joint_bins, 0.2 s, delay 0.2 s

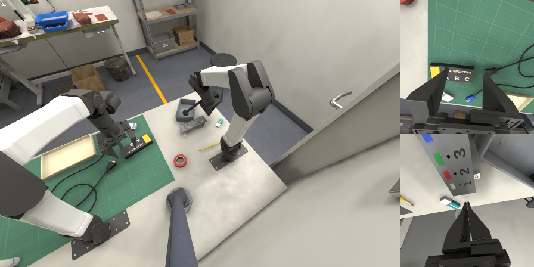R joints 0 -4 124 61 115 91, 300 -331 52, -1 -42 -91, 100 -1 -1, 3. L joints 38 13 93 77 90 42, 268 102 111, -5 3 -100, -7 100 3, 75. Camera -100 -36 632, 46 -28 -84, -52 -86 0

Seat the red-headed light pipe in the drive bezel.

119 128 128 128 105 118 1 128 128 128 128 128 128 255
